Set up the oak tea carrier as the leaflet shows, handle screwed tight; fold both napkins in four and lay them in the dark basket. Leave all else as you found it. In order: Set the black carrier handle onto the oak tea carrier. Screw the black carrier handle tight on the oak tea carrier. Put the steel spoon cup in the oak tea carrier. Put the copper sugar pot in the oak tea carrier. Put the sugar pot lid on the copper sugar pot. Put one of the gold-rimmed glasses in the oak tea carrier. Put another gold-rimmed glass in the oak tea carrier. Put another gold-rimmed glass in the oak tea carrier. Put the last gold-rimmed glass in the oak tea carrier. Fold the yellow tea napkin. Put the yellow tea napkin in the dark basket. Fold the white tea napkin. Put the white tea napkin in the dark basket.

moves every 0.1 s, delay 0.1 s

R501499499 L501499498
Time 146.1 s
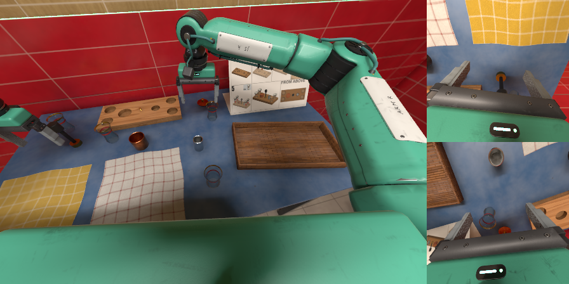C553 R488586363500600500400500496110e576543337 L360597319500600499400500495110e341535229

R501498499 L501498498
R501494499e498496500 L501494499e499498502
R501489499e499491500 L501489499e499493502
R501484499e499486500 L501484498e499488502
R501481498e499482500 L501480498e499484502
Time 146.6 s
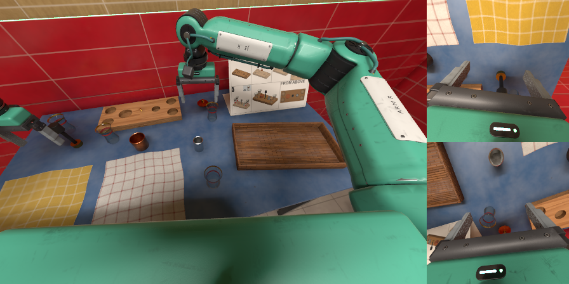C553 R488586363500600500400500496110e576542337 L360597319501600499400500495110e341534228

R501477498e498479500 L501476498e499481502
R501473499e498477500 L501473498e500480502
R501474499e498478500 L501474499e500481502
R501477499e498480500 L501477499e499483502
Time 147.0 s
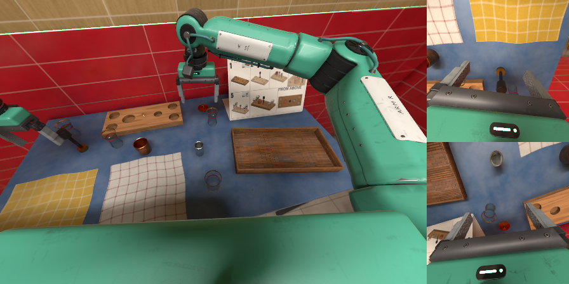C553 R488584363500600500400500496110e576541337 L360595319500600499400500495110e341534229

R501479499e498481500 L501479498e499482502
R501479499e498480500 L501478498e499481502
R501478499e499479500 L501477498e499481502
R502477499e499479500 L501477499e499481502
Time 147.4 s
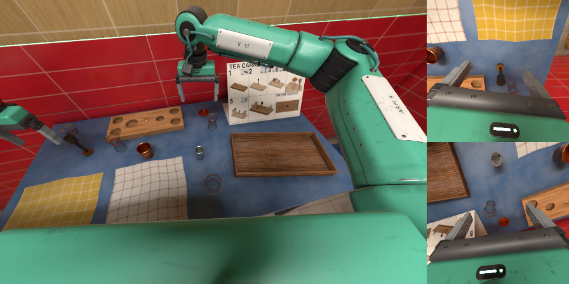C553 R488584363500600500400500496110e576541337 L360595319501600499400500495110e341534228

R502478499e499480500 L501478499e499481502
R501478499e498479500 L501478498e499481502
R501477499e498478500 L501477498e499481502
R501476499e498478500 L501476498e499480502
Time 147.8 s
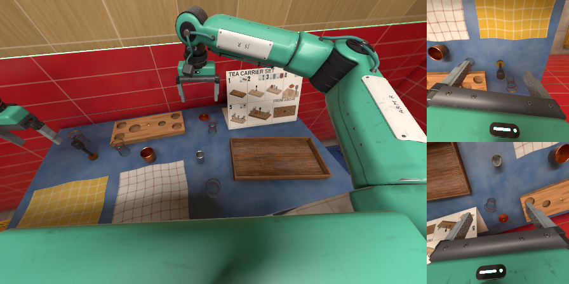C553 R488584363500600500400500496110e576541337 L360596319501600499400500495110e341534228

R501477498e498479500 L501476498e499480502
R501477498e498479500 L501476498e499480502
R501477499e498479500 L501477498e499481502
R501478499e498479500 L501478499e499481502
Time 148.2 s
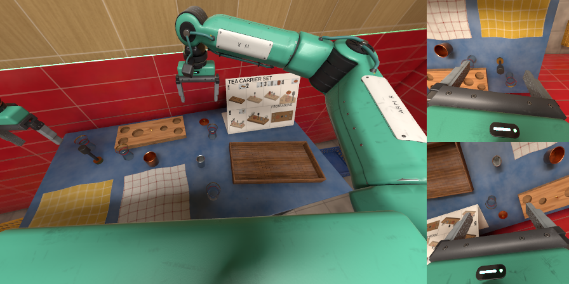C553 R488584363500600500400500496110e576541337 L360595319501600499400500495110e341534228

R501478499e498479500 L501477499e499481502
R502477499e499479500 L501476498e499481502
R502476499e499478500 L501476498e499480502
R502477498e498479500 L501478498e499480502
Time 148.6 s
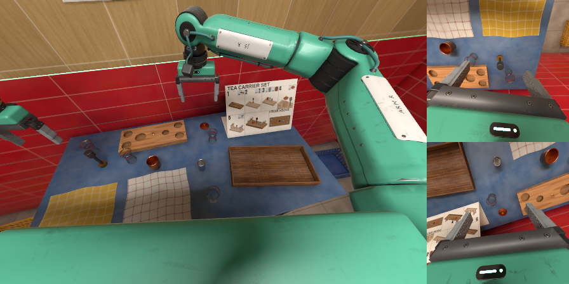C553 R488584363500600500400500496110e576541337 L360595319501600499400501495110e341534228

R501477498e498479500 L501477498e499481502
R501479499e498480500 L501479498e499482502
R501482499e498482501 L501482498e499483502
R501487499e499486501 L501487498e499486503
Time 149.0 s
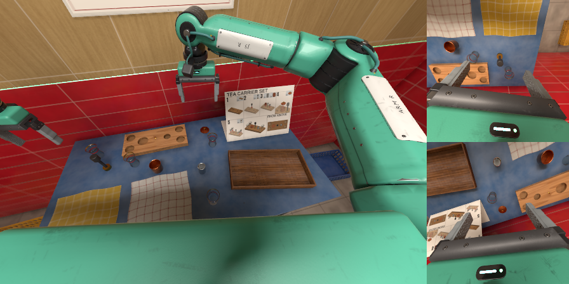C553 R488585363500600500400500496110e576542337 L360596319501600499400500495110e341534228

R501492499e499492500 L502491498e499493502
hold
hold
hold
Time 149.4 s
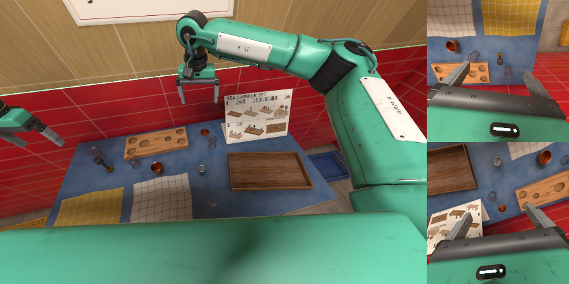C553 R488586363500600500400500496110e576543337 L360597319501600499400501495110e341535228

hold
L501498498
B501504502
B503513506
B505525512
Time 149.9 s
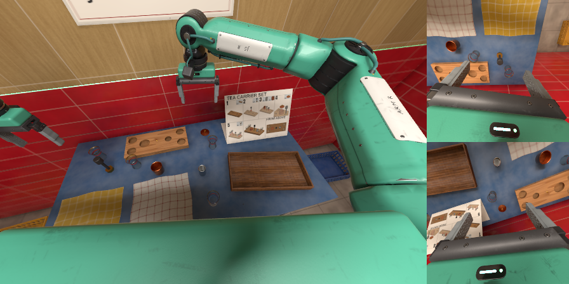C553 R487586363500600500400500496110e573543338 L360596319500600499400500495110e338535228

B508537517
B510546521
B511553525
B511558527
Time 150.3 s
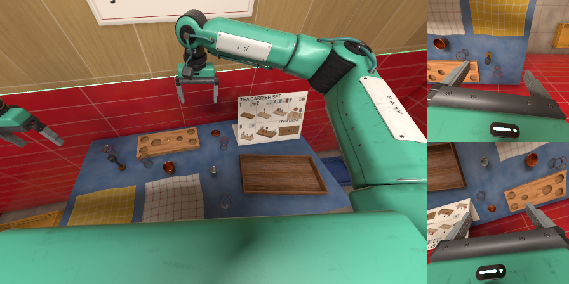C553 R487586363500600500400500496110e571543338 L359597319500600499400500495110e337535227

B511559528
R503498497 B511557527
B510553525
B509546521
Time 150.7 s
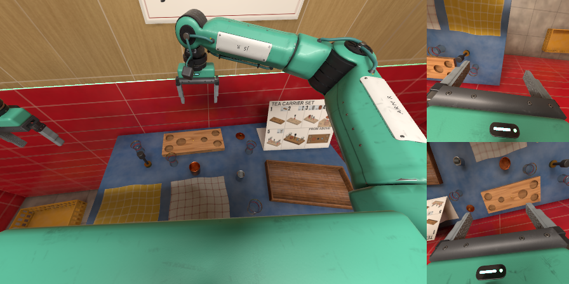C553 R488586362501600500400501496110e573543338 L360597319501600499400501495110e339535227

B507537517
B506525513
B503513507
L505497498
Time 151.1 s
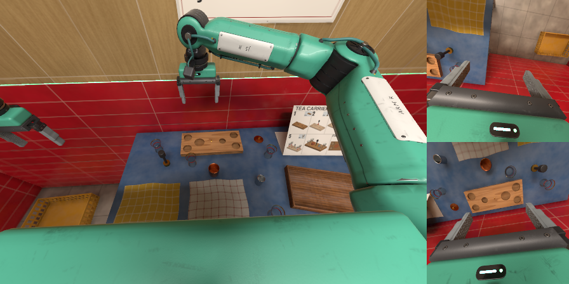C553 R489586362501600500400501496110e579543337 L361597319501600499400501495110e343535228

hold
hold
hold
hold
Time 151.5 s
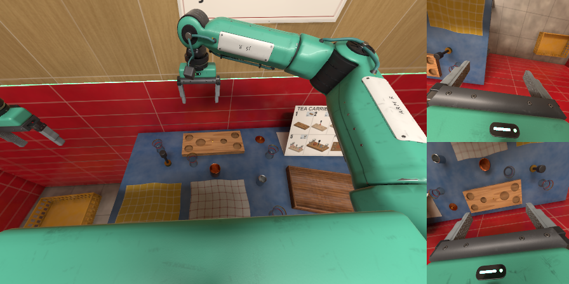C553 R488586363500600500400500496110e575543337 L360596319500600499400500495110e340535228

hold
hold
hold
hold
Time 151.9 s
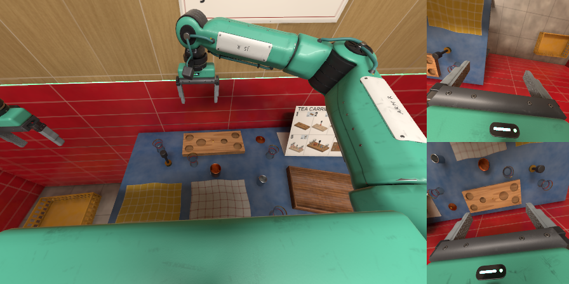C553 R488586363500600500400500496110e577543337 L360597319501600499400501495110e341535228

L502499497500500500460
L507504492500500500460
L515509486500500500460
L525515479500500500477
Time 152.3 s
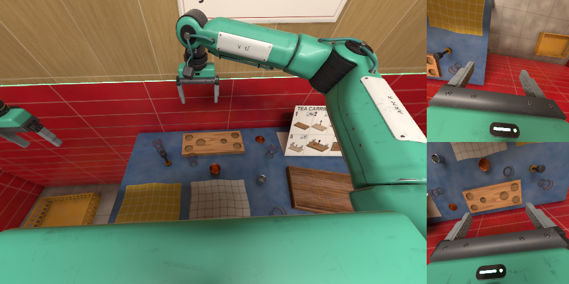C553 R488586363500600500400500496110e576543337 L362598317501600499400501495072e341533226

L534520475
L541524477
L544527483
L545530491
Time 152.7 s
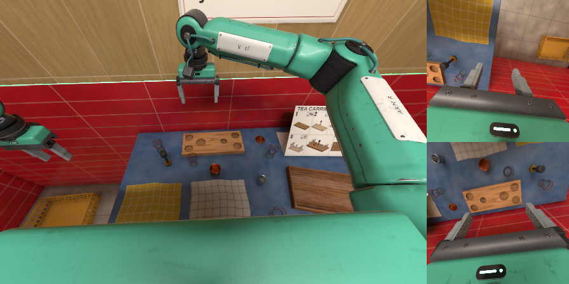C553 R488586363500600500400500496110e576543337 L376608309500600499400500495060e341533226

L543530498
L537526504501500500500
L531520507e500595525
L529518508e508577528
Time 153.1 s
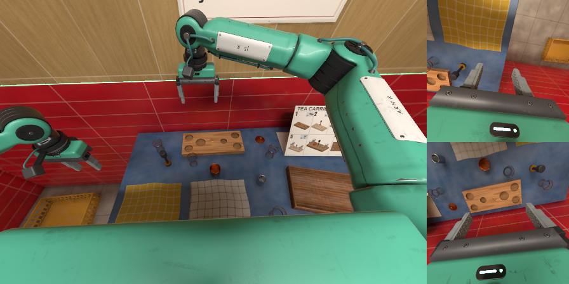C553 R488586363500600500400500496110e576543337 L393620309500600499400500495060e338566235

L534520514501500500500e515571535
L540525519
L541526525
L539526529e527543545
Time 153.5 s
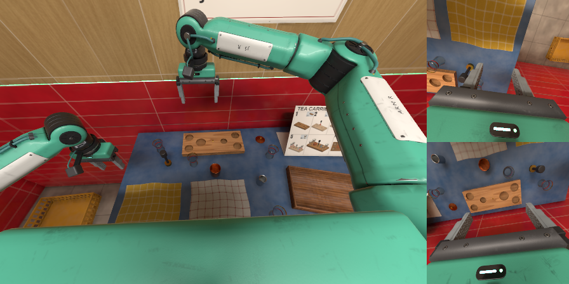C553 R488586363500600500400500496110e576543337 L408630316500600500400500495060e347595252

L536524533e526529544
L532521536e525518544
L529520539e526516542
L526518542
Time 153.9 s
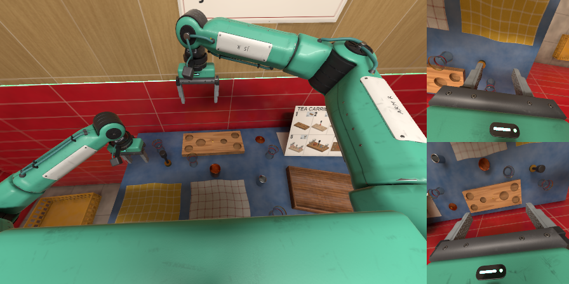C553 R487586362500600500400500496110e576543337 L423641331500600499400500495060e358605271

L525516543
L522515540
L515515529
L508514515
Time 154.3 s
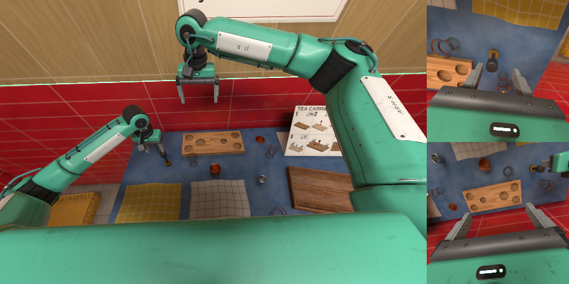C553 R487586362500600500400500496110e576543337 L432648349500600499400500496060e370611283

L503508506
hold
L500499499
hold
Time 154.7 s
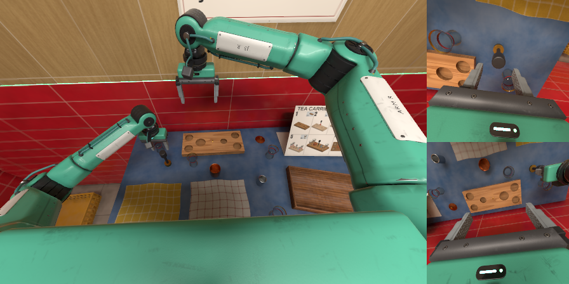C553 R487586362500600500400500496110e576543337 L434651352500600500400500496060e371612284

hold
hold
L501498498
hold
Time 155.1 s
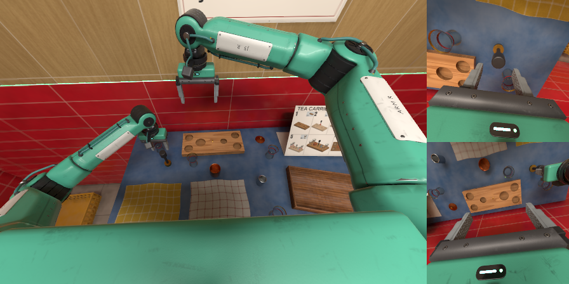C553 R487586362500600500400500496110e576543337 L433651351500600500400500495060e371612284

L501498498
hold
hold
L501508498
L501517498
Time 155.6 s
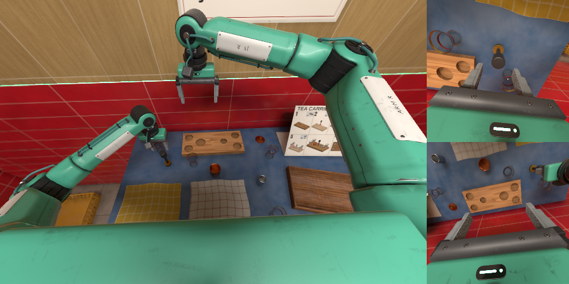C553 R487586362500600500400500496110e576543337 L433651351500600500400500495060e371612284

L501526498
L501529499
L501526499501500500500
L501519499
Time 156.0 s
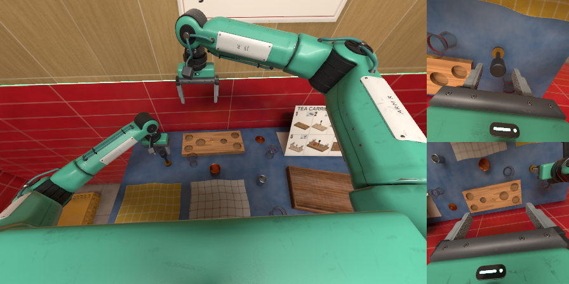C553 R487586362500600500400500496110e576543337 L433663351500600500400500495060e372616281

L501509499
hold
hold
R508506495500500500460 L501499499500500500460
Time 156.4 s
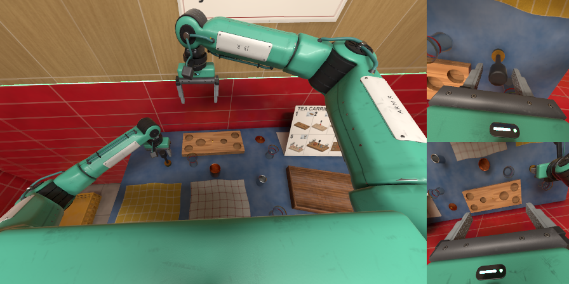C553 R487586362500600500400500496110e576543337 L433667351500600500400500496060e372616280

R515514491500500500460 L501499499500500500460
R524522487500500500460 L501499499500500500460
R530528484500500500477 L501499499500500500490
R534533482 L501499499500500500490
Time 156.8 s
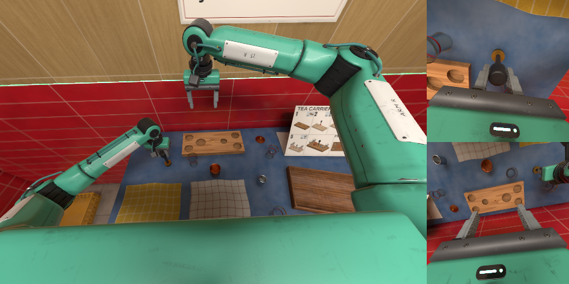C553 R494593358501600500400501496066e586548336 L433667351500600500400500496033e373616280

R535535480 L501499498500500500490
R535534481
R535534481 L501497499
R534535480 L501489499
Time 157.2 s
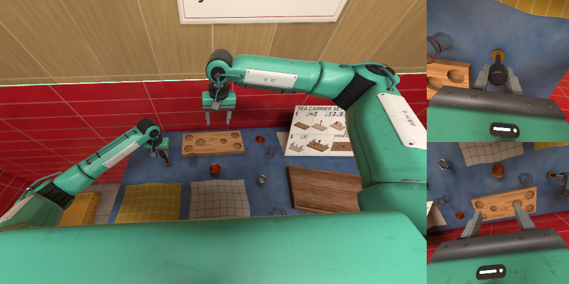C553 R509608351500600500400500496066e601557331 L433667351500600500400500496033e372616280

R534535480 L502479500500499500500
R535534481 L509468504500498500500
R535534481 L519464509500497501500
R535535481 L533473516500496501500
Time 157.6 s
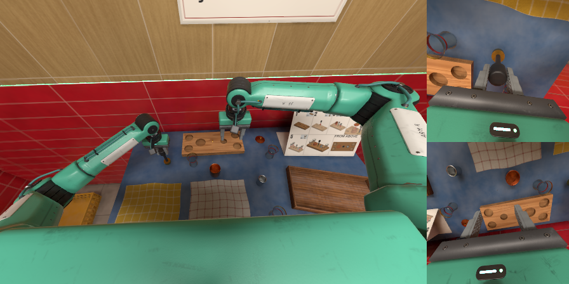C553 R523623343500600500400500496066e616565323 L436657352500600500400500494033e375614286

R535536481 L543486521500495500500
R535535481e529512476 L547493524500495500500e541502534
R534534481 L547495525501495500500e542500533
R533534480 L547496524501494500500e544499530
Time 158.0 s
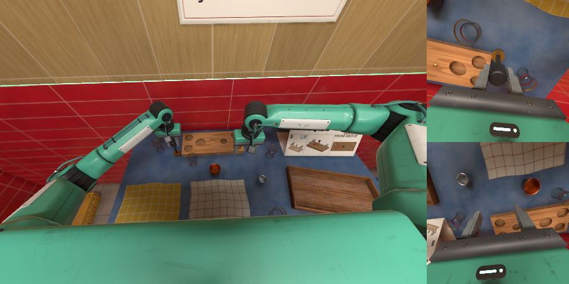C553 R538639335500600500400500496066e628571313 L453652362499600500401499487033e391616299

R533535480 L547496523500494499500
R534534480 L547495524500495499500
R533534481500500501500 L547496524501495500500
R531533482 L547495525501494500500
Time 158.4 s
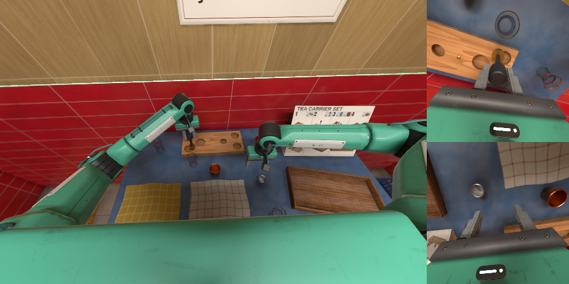C553 R552654327500600500400500495066e639576300 L473651373500600499402499479033e410614311

R529530483 L546495524501495499500
R519524488 L543496523501496499500
R509518494 L539499520501496500500
R502509498 L526505514
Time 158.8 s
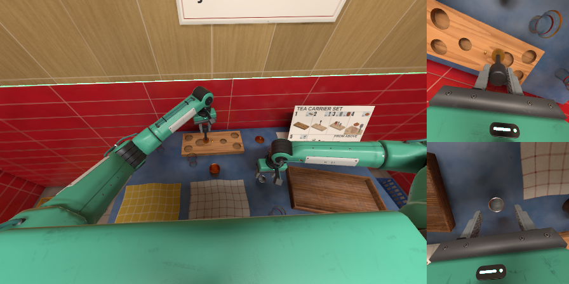C553 R562667322499600500400499496066e643578293 L493650383500600500404500471033e430609319

L512510507
L503508502500499499500
hold
hold
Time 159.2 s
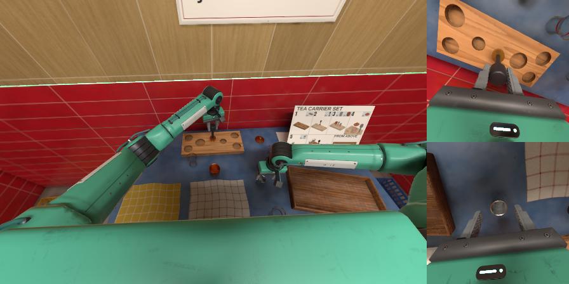C553 R563668321500600500400500496066e644579292 L499653386500600500405499469033e435608319

hold
hold
hold
R498499498 L497498499
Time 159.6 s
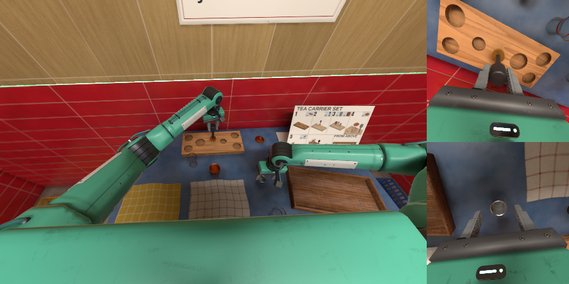C553 R563668322499600500400499496066e643578292 L499653386500600500405500469033e435609319

R498498498
R498498498
hold
L499499499
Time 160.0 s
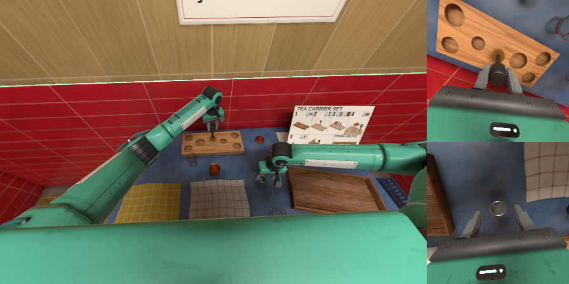C553 R562668321499600500400499496066e643579292 L498653387500600500405500469033e435609319

hold
L498499499
L498501499
L498503499
L498504499
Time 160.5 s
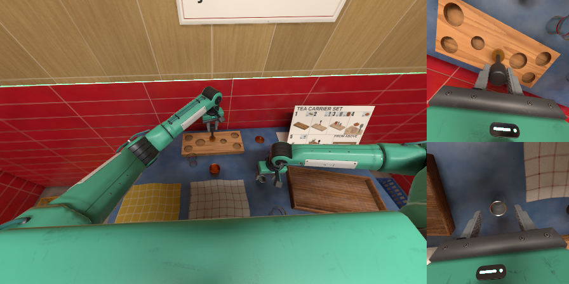C553 R562668321499600500400499496066e643579292 L498654387500600500405500469033e434609319

L498504499
L498504499
L499504499
L499504499
